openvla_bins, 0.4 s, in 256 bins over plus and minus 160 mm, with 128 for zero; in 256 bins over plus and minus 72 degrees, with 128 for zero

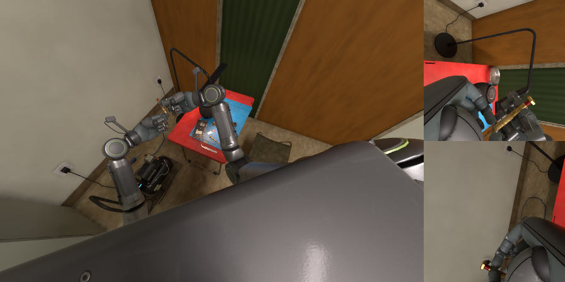R -227 -154 598, -92 33 -20, -29 -26 92, 0, tips 21 46 127, 23 65 129, 8 53 77, -12 50 69, -26 49 63. L -186 -118 621, 90 -44 7, 23 31 -92, 5, tips 20 -39 128, 21 -72 130, 8 -51 88, -12 -48 78, -26 -46 71. Camera 804, 0 -52 -85

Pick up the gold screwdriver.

128 128 128 128 128 128 0 128 128 128 128 128 128 128 128 128 128 128 128 128 128 128 128 128 128 128 128 128 1 128 126 128 128 133 128 128 128 128 128 128 128 128 128 128
